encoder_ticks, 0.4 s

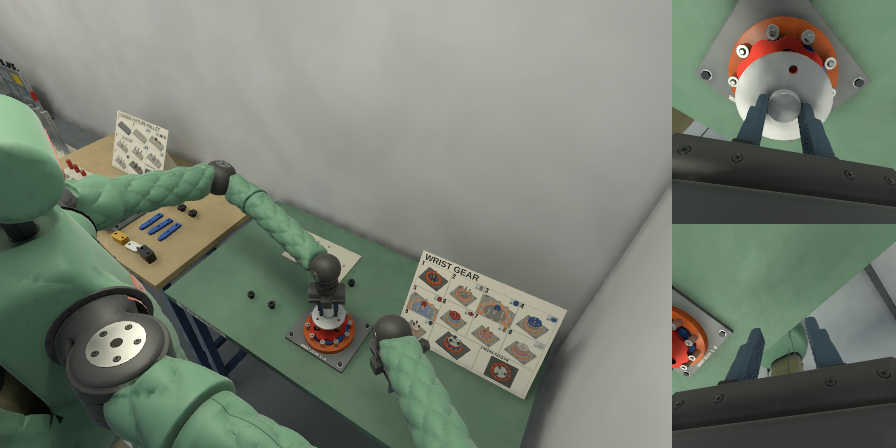R joints 83 76 -112 128 -110 69 -104, 529 -399 182, 0 0 -100, -33 -94 0, 48. L joints 67 20 -97 107 -116 82 -47, 589 -109 121, 0 0 -100, 67 -74 0, 35. Torso joints 923. Base. Camera 122 -679 1159, 50 55 -67, 73 -69 -3
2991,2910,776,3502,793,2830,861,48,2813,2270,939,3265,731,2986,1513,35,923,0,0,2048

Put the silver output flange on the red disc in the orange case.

2991,2910,776,3502,793,2829,861,48,2808,2269,935,3258,727,2981,1510,0,923,0,0,2048
